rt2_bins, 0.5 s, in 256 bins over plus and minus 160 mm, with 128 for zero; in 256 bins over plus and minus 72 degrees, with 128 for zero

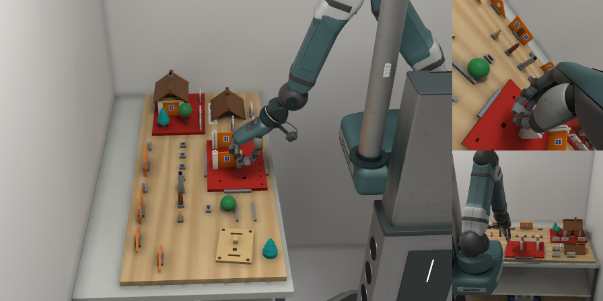R 138 444 119, 15 0 -99, 0 100 0, 12, tips 15 33 125, 24 59 126, 7 61 125. Base. Camera -1180 546 1118, 81 -3 -59, -4 -100 -1

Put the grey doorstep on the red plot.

0 128 128 128 128 128 128 255 128 128 128 128 128 128 128 128 128 227 128 129
